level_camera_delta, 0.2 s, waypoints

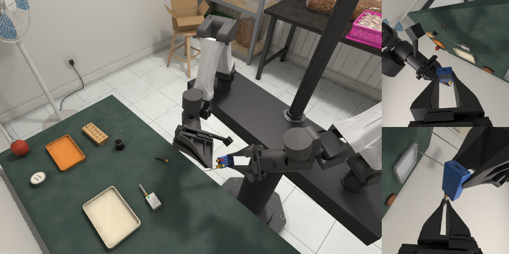R 55 545 355, 5 -8 -100, 39 -92 9, 6. L 121 562 384, -92 36 16, 13 66 -74, 29. Camera 741, 1 74 67, 100 -1 0

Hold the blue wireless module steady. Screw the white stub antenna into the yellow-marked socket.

R501501500500499500494 L500500500500499500495
